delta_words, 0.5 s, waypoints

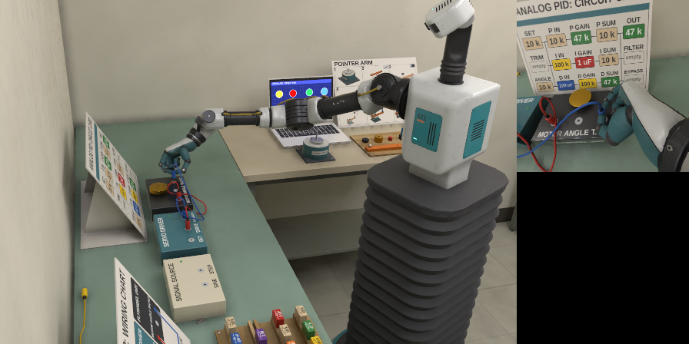R -254 900 1686, -2 75 -67, -100 0 4, 3, tips 17 34 107, 19 57 108, 6 45 64, -10 43 57, -22 42 52. Base. Camera 977, 2 46 89, 100 -4 0

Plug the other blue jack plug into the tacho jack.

R left 1 down 8 tipaway 0 close 3t501504498i501494497m500500500r500500500l500500500 B500500500
